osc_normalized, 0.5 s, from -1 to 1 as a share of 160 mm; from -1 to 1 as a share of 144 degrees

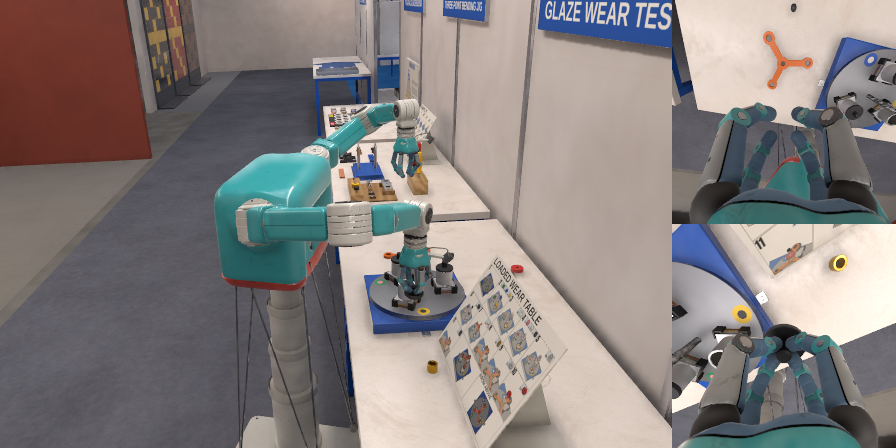R 427 -163 170, -1 -1 -100, -85 -53 1, 11, tips 0 -12 121, 12 0 121, 0 12 120, -12 0 121. L 345 333 334, 0 1 -100, 95 -31 0, 28, tips 0 20 123, 20 0 123, 0 -21 123, -21 0 123. Base. Camera 547 -1454 897, -23 89 -38, 97 23 -4

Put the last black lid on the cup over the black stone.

[-0.189, 0.597, -0.057, 0.000, 0.000, 0.000, 1.00, 0.000, 0.000, 0.000, 0.000, 0.000, 0.000, 0.000, 0.000, 0.000, 0.000, 0.000, 0.000, 0.000, 0.000, 0.000, 0.000, 0.000, 0.000, 0.56, 0.000, 0.000, 0.000, 0.000, 0.000, 0.000, 0.000, 0.000, 0.000, 0.000, 0.000, 0.000, 0.000, 0.000, 0.000]
